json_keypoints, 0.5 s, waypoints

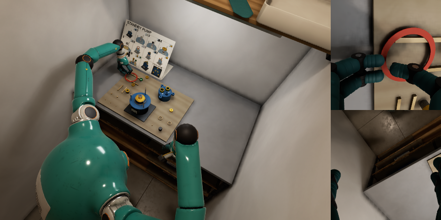R 325 -180 359, 0 0 -100, 0 100 0, 126, tips 0 -75 146, 12 74 147, -12 74 147. L 456 648 36, 12 -19 -97, 48 -85 23, 6, tips 0 14 130, 12 -10 130, -12 -10 130. Base. Camera 72 -377 1145, 36 45 -82, 87 -49 11
{"right": {"points": [325.0, -180.4, 478.5, 325.0, -253.4, 358.5, 325.0, -107.3, 358.5], "thumb": [0.0, -74.9, 145.6], "index": [11.5, 73.6, 146.7], "middle": [-11.5, 73.6, 146.7]}, "left": {"points": [442.2, 671.4, 153.1, 462.5, 637.1, 39.1, 449.8, 659.4, 33.2], "thumb": [0.0, 13.6, 129.8], "index": [11.5, -9.9, 130.3], "middle": [-11.5, -9.6, 130.5]}, "base": [0.0, 0.0, 0.000]}

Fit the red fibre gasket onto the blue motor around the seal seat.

{"right": {"points": [325.1, -180.4, 478.4, 325.1, -253.4, 358.4, 325.1, -107.3, 358.4]}, "left": {"points": [455.1, 650.0, 161.2, 466.6, 630.4, 41.5, 445.7, 667.0, 40.9], "thumb": [0.0, 20.4, 130.0], "index": [11.5, -19.5, 131.1], "middle": [-11.5, -19.2, 131.2]}, "base": [-0.1, 0.0, 0.000]}
